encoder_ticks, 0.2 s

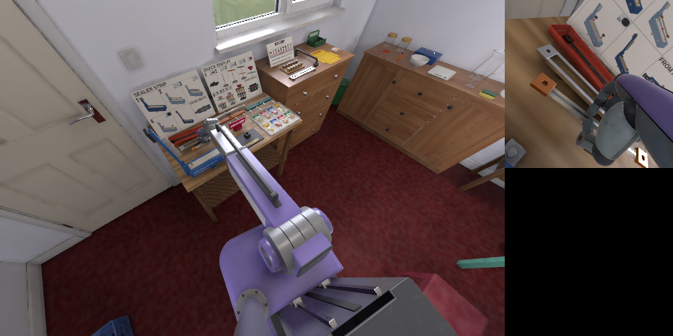R joints -4 79 174 15 -44 -26, 788 105 37, 0 0 -100, 92 38 0, 0, tips 18 36 105, 19 58 104, 7 33 70, -8 28 64, -17 31 56. Torso joints 664. Base. Camera 20 141 831, 49 -23 -84, -43 -90 0
1999,2946,174,2223,1542,1752,0,18,36,105,19,58,104,7,33,70,-8,28,64,-17,31,56,664,0,0,2048

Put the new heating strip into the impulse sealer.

1998,2975,168,2216,1514,1763,0,18,43,101,20,53,100,7,33,70,-8,28,62,-17,31,57,664,0,0,2048
